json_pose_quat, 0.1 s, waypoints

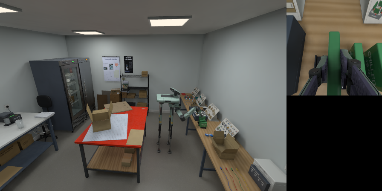R 683 -194 983, 58 -1 -81, -2 -100 0, 22. Base. Camera -295 -2616 2255, -8 94 -33, 100 8 0
{"arm": {"position": [0.683, -0.194, 0.983], "rotation": [0.003, 0.952, -0.010, 0.307], "gripper": 0.022}, "base": [0.000, 0.000, 0.000]}

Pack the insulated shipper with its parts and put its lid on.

{"arm": {"position": [0.691, -0.158, 1.048], "rotation": [-0.001, 0.951, -0.011, 0.310], "gripper": 0.010}}
